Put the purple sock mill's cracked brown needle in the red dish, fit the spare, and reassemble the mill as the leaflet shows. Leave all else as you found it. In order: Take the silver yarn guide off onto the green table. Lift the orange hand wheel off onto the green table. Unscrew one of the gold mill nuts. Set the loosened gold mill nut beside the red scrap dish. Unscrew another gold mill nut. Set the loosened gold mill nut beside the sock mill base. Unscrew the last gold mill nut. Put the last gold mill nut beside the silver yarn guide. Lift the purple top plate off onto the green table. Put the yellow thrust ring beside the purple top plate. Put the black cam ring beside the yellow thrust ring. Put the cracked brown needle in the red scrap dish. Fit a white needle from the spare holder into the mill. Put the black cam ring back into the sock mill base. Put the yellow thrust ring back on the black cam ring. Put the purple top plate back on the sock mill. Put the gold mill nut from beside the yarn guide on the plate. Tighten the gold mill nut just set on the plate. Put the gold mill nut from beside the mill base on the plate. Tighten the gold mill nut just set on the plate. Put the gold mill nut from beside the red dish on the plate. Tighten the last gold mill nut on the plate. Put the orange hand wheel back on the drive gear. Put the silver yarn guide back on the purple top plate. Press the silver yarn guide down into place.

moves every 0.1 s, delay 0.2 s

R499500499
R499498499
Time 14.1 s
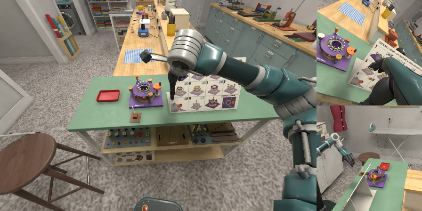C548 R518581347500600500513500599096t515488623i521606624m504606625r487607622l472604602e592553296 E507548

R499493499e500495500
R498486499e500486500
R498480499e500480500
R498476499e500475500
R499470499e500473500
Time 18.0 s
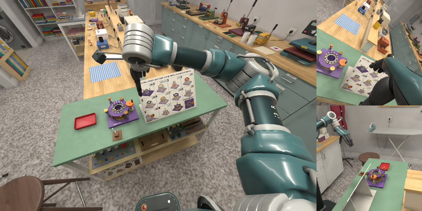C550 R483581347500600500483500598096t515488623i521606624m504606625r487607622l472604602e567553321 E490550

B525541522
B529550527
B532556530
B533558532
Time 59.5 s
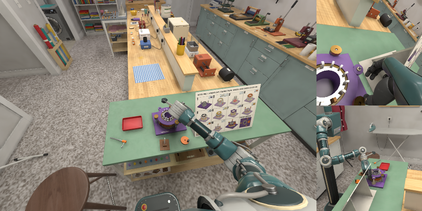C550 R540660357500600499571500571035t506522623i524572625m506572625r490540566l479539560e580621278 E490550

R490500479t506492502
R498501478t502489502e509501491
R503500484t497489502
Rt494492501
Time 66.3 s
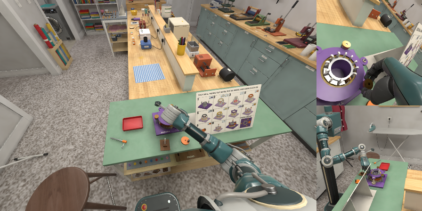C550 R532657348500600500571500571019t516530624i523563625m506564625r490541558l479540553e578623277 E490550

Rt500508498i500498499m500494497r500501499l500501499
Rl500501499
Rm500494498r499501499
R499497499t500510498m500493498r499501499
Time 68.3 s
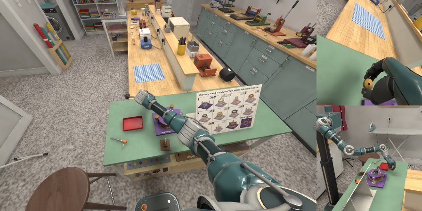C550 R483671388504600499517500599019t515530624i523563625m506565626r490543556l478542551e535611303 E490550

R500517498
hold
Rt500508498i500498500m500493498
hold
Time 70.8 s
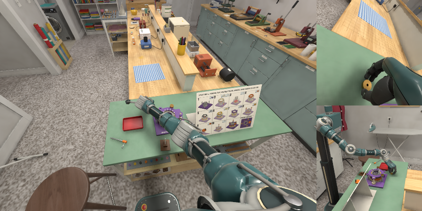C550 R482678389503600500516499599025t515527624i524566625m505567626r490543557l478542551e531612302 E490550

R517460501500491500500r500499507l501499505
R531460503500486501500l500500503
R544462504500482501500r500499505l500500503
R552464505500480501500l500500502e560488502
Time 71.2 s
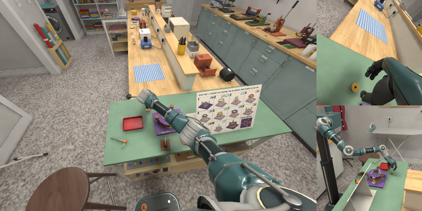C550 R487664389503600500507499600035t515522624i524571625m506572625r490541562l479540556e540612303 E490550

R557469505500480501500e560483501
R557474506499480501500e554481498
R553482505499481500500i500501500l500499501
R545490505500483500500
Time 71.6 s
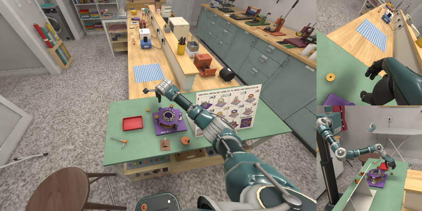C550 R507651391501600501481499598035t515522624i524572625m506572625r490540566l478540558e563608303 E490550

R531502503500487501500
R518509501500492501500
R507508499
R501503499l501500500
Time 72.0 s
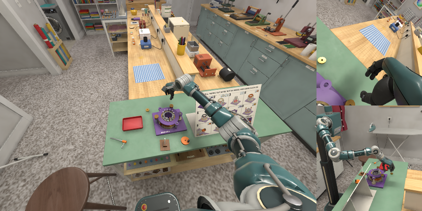C550 R523649394500600500460500592036t515522624i524572625m506572625r490540566l478539559e576603301 E490550

hold
hold
R499501498
R499510498
R499520498
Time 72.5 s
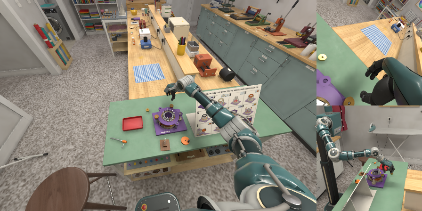C550 R525650394500600500459500591036t515522624i524572625m506572625r490540566l479539559e578603300 E490550

R499525498
R498521498
R494512496500500500500
R489504492
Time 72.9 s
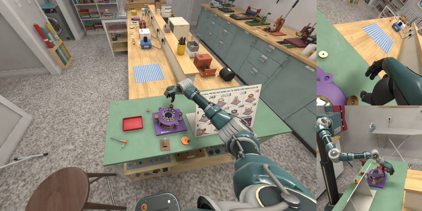C550 R525657394500600500459500591036t515522624i524573625m506572625r490540566l479539559e576605299 E490550

R486500486
R486500479t502498501
R494500476t503495501
R505500477t503491501
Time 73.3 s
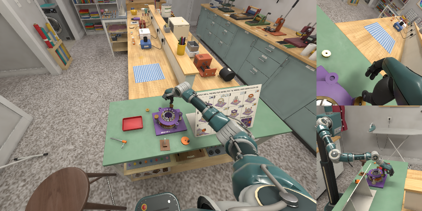C550 R522660391500600501459500591031t512526623i524573625m506572625r490540566l479539559e575607298 E490550

R516500485t501491501
R520501494t499491501
R518499505t498495501
R513500512t496499500
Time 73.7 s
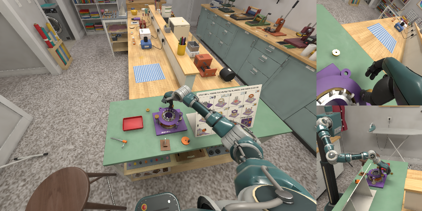C550 R522660384500600500459500591036t518521624i524573625m506572625r490540566l479539559e581609294 E490550

R504499517t497501500
R494498518t498504500
R485498513t499506500
R478498506t502508499
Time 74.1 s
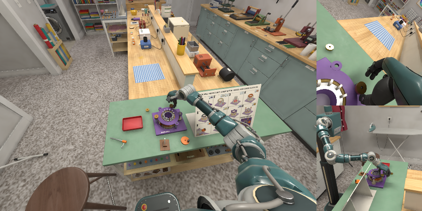C550 R528660388500600500459500591043t515515625i524573625m506572625r490540566l479539559e580607295 E490550

R478499493500500500500t504507499
R481499482t508506500
R492500475t509500501
R505501476t507495501
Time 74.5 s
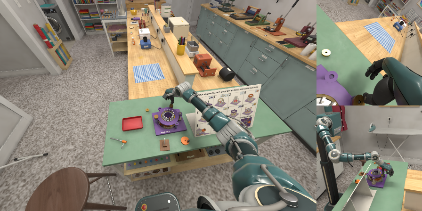C550 R522660391500600500458500591034t509524623i524573625m506572625r490540566l479539559e575607298 E490550

R515500485t503495501
R519501494t499494501
R517500505
R513500512t494497500
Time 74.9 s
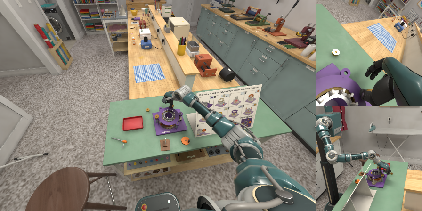C550 R523660384500600500459500591033t519524624i524573625m506572625r490540566l479539559e580609294 E490550

R505499518t493501499
R496499520t493505499
R485498515t495509499
R477497507t499510499
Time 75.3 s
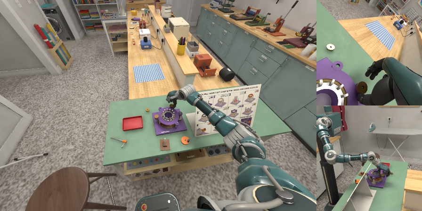C550 R528660389500600500459500591044t515513625i524573625m506572625r490540566l479539559e578607297 E490550

R476498493t503509499e493501503
R482498482t505504500
R494499476t507500501
R506500478t505495502
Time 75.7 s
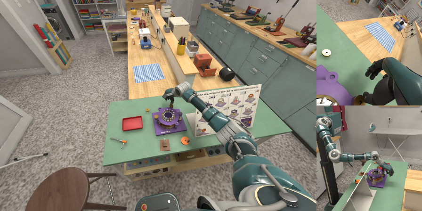C550 R522660391500600500459500591032t509525623i524573625m506572625r490540566l479539559e575607298 E490550

R515500486t502494501
R519501494t499491501
R518500504t496491501
R515500512t493493501
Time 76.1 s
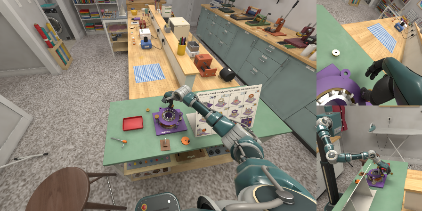C550 R522660384500600500459500591030t520528624i524573625m506572625r490540566l479539559e581608294 E490550

R506499519t492498500
R496499520t493504500
R484498514t496506499
R478498505t500507499
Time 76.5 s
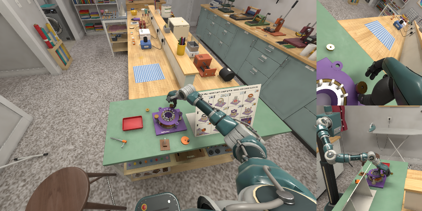C550 R527660389500600500459500591042t514515625i524573625m506572625r490540566l479539559e579607297 E490550

R478498493t502505499
R483498483t507504500
R493499476t509500501
R505501477t508495502
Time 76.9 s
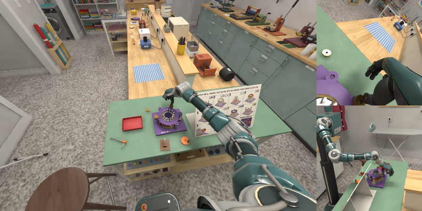C550 R522660391500600500458500591034t507523623i524573625m506572625r490540566l479539559e575607298 E490550

R515502484t505492502
R519501492t501491502
R514500498t498492501
Rt495496500
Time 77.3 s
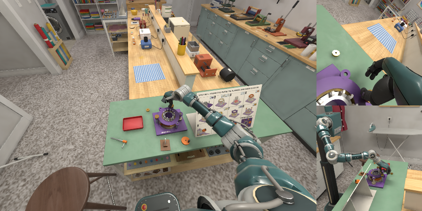C550 R523660384500600500459500591033t520524624i524573625m506572625r490540566l479539559e582608293 E490550

Rt495499500
Rt496500500
Rt497502500
R502499501
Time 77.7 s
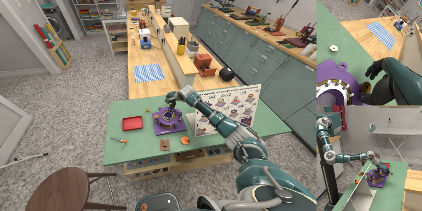C550 R525660384500600500459500591040t517518625i524573625m506572625r490540566l479539559e582608293 E490550

R507499507t499503499
R506499514t499504499
R500499519t499506499
R490499517
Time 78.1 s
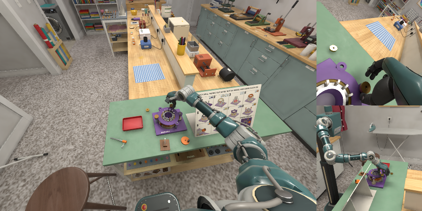C550 R527660385500600500459500591041t515517625i524573625m506572625r490540566l479539559e582608294 E490550

R480499511t502507499
R477499499t504506500
R480499486
R489500478t506500501
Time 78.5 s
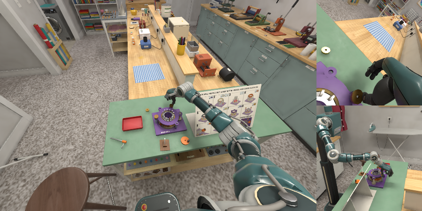C550 R524660392500600500458500591036t511521624i524573625m506572625r490540566l479539559e576607298 E490550

R500501476t505496501
R511500482t503495501e517499490
R517500490t500494501
R518500499
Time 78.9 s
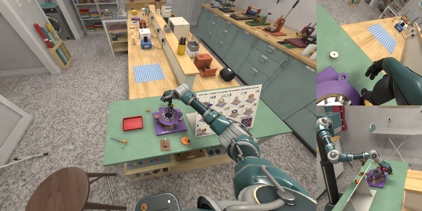C550 R520659386500600500458500591031t517527624i524573625m506572625r490540566l479539559e578609295 E490550

R516500508t495495500
R510499516t493497500
R501498520t493501499
R490498518t494506499
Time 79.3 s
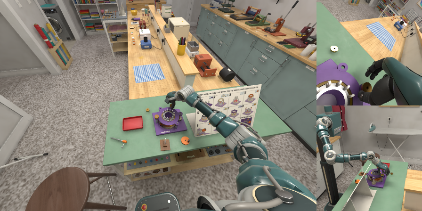C550 R527660386500600500459500591041t520516625i524573625m506572625r490540566l479539559e582607295 E490550

R480498512t498509499
R476498501t501510499
R478497488t506509500
R486499478t510505500
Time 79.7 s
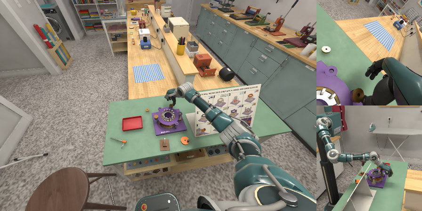C550 R524660392500600500459500591040t506517624i524573625m506572625r490540566l479539559e575606298 E490550

R498501475t510498501
R510501480t507494502
R518500489t503493502
R518500500t500494501
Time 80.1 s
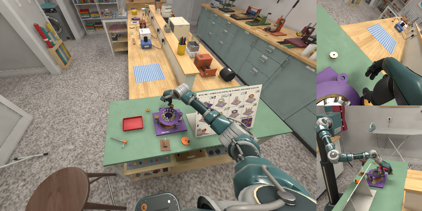C550 R520659386500600500458500591028t516529623i524573625m506572625r490540566l479539559e579608295 E490550

R515500509t497495501
R509499516t494497500
R501499520t493502500
R491499519t493507499
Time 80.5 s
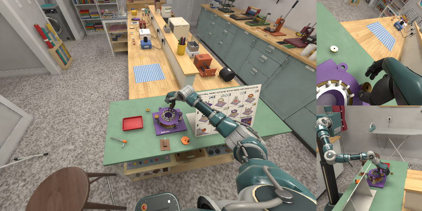C550 R526660385500600500459500591039t522518625i524573625m506572625r490540566l479539559e582608294 E490550

R480498513t496510499
R476498501t500511499
R477497487t505510499
R486499478t509506500
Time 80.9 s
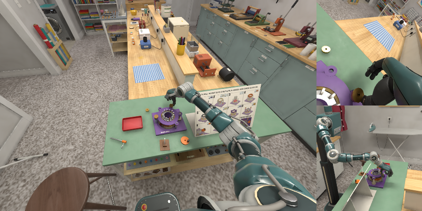C550 R524660392500600500459501591040t507517624i524573625m506572625r490540566l479539559e575607298 E490550

R498500475t510498501
R510501481t507494502
R517501489t504491502
R519501499t500491501
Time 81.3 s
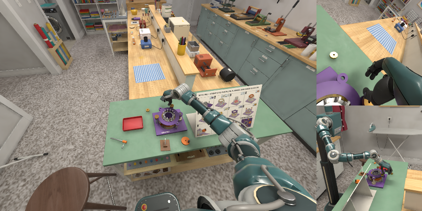C550 R520659386500600500458500591026t515531623i524573625m506572625r490540566l479539559e578608295 E490550

R515499509t497493501
R510499516t493495500
R500498520t493501500
R489499517t496505499
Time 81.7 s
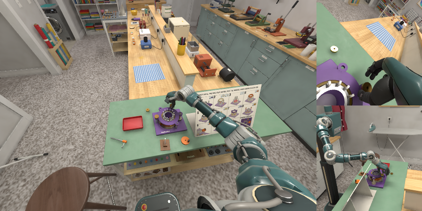C550 R526660385500600500459500591039t521518625i524573625m506572625r490540566l479539559e582608294 E490550

R479499510t499506500e483497513
R477499499t502505500
R478498487t506504500
R487500478t507500500
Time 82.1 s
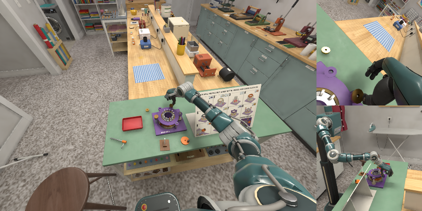C550 R525660391500600500459500591039t509519624i524573625m506572625r490540566l479539559e577606298 E490550

R500501476t505496501
R513500480t503496501
R519500484t501497501
R517499488t499498500
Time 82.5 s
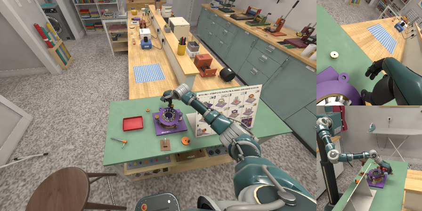C550 R521659385500600500459500591034t517523624i524573625m506572625r490540566l479539559e581608294 E490550

R508499494t498499500
R501499497t498500500
hold
hold
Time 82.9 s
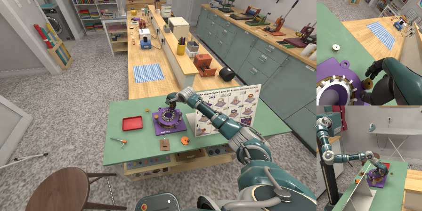C550 R526659381500600500459500591036t517521625i524573625m506572625r490540566l479539559e584608291 E490550

Rt499503500i500499501m500498501
Rt499506500i500493501m500492501
Ri500491500m500495500
Rt500505500i500493500m500494500
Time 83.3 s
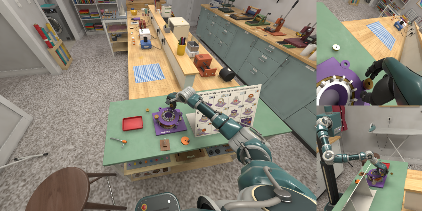C550 R526659381500600500459500591034t515523625i524572626m506571625r490540566l479539559e585608291 E490550

Rt500501499i500498499m500498499
Rt501509498i499496499m500494498r500500499l500500499
Rt502520494i498491497m499490496r500500497l500500498
Rt503530488i498485495m499485493l501500497
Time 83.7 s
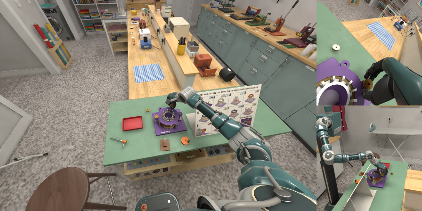C550 R526659381500600500459500591022t515528624i524565625m506566626r490540566l479539559e585608291 E490550

Rt503530487i498484494m499484493r500500497
R499497499t503529488i498483494m500483493r500500497l501501497
R499496499t502526489i497484494r500500497
R499494499t502524491i497486496m500484494r500500497l500500498
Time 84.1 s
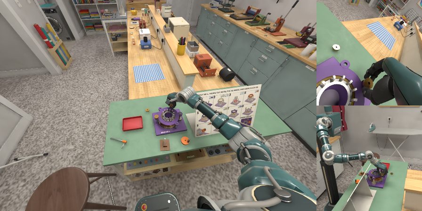C550 R526659381500600500459500591017t516532623i524563625m505565625r490540562l479539556e585608291 E490550

R499494499t501522492i497488496m500487495r500500497l500500498
R499494499t501519494i498490497m500489496l500500498
R499494499t500514496i498493498m501491497r500501498l500501498
Rt499508498i499496499m501494498
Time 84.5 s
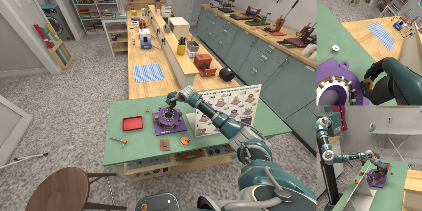C550 R526657381500600500459500591018t516531624i524563625m505565625r491540559l479540553e585607292 E490550

Rt499507498m501495498r499501498l500501499
Rt499507498i499497499r499501499l500501499
hold
Rt500509498i499496499r500502499
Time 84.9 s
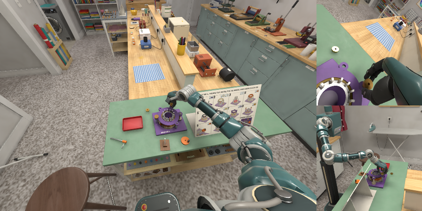C550 R526656381500600500459500591020t515529624i524563625m506565626r490541557l479541551e585607292 E490550

R500496501500505500500t501512497i499495499m500493498
R502491506500515500500t501513496m500493497
R506493516500528500500i499495498
R510503529500540499500t500512497
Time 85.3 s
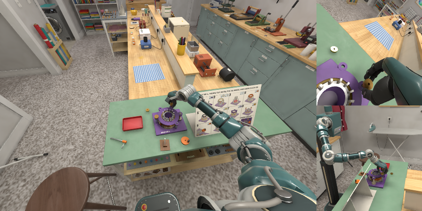C550 R527655382500600500467500594020t515529624i524563625m506565626r490543556l478541551e584607292 E490550

R513515537500546499500t501513497i499494498m500492497
R514524540500546499500t501518494i499491497m500489496e447502525
R514529537501542499500t502523492i498490497m499488495e445495527
R511530528501533499500t502521493
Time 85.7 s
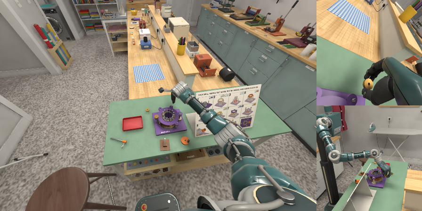C550 R532660396500600499524501597019t515529624i524563625m506565625r490543556l478541551e568610299 E490550

R507530518501526499500
R505529513500520499500t501519494
R503529507500512499500i499491497m501489496
R501525501t501518494
